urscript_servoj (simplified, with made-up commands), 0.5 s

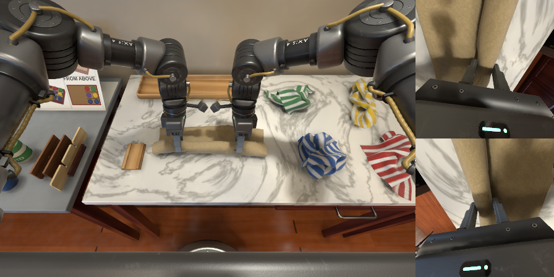R joints 99 8 -121 87 -65 28 -101, 480 -104 854, -31 1 -95, 95 -1 -31, 35. L joints 98 7 -119 86 -67 28 77, 483 97 854, -31 0 -95, -95 1 31, 35. Torso joints 706. Base. Head 0 54. Camera 123 -1 1392, 58 0 -81, 0 -100 0
right: servoj([1.7229, 0.1442, -2.1042, 1.5235, -1.1271, 0.4878, -1.7708])
right: rq_move(174)
left: servoj([1.7069, 0.1308, -2.0765, 1.4941, -1.1623, 0.4841, 1.3412])
left: rq_move(175)
set_torso([0.706])
set_base([0.000, 0.000, 0.0000])
set_head([0.0014, 0.9496])

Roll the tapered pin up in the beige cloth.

right: servoj([1.6699, -0.0379, -2.3116, 1.1190, -1.2323, 0.9701, -2.0908])
right: rq_move(180)
left: servoj([1.6521, -0.0734, -2.3137, 1.0564, -1.2890, 0.9830, 0.9893])
left: rq_move(182)
set_head([0.0036, 0.9496])
